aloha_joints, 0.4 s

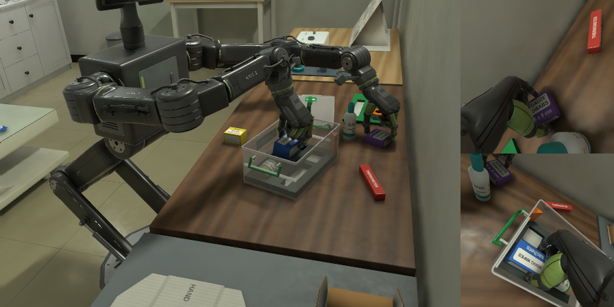R joints 97 4 -86 83 76 -92 82, 481 74 845, -28 4 -96, 96 -8 -28, 28, tips 15 17 124, 15 76 125, 6 45 62, -10 43 56, -22 42 51. L joints 82 41 -74 67 74 -61 10, 664 276 810, 1 0 -100, -97 25 -1, 42, tips 15 -8 125, 15 -85 126, 6 -44 73, -10 -40 65, -21 -39 59. Torso joints 238. Base. Camera 928 -879 1396, -49 72 -49, 84 53 -6
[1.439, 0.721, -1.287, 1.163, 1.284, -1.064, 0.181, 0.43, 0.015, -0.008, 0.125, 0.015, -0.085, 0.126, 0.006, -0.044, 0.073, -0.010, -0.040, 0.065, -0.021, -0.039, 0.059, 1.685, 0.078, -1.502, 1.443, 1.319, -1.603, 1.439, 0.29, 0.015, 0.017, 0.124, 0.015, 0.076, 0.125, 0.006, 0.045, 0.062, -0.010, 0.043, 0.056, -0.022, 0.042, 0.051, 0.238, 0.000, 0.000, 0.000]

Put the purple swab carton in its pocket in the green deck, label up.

[1.431, 0.720, -1.287, 1.162, 1.281, -1.056, 0.182, 0.21, 0.015, -0.020, 0.124, 0.016, -0.073, 0.125, 0.006, -0.044, 0.071, -0.010, -0.040, 0.063, -0.021, -0.039, 0.057, 1.665, 0.081, -1.513, 1.446, 1.302, -1.587, 1.442, 0.13, 0.016, 0.028, 0.123, 0.016, 0.065, 0.123, 0.006, 0.045, 0.063, -0.010, 0.044, 0.056, -0.022, 0.042, 0.051, 0.238, 0.000, 0.000, 0.000]
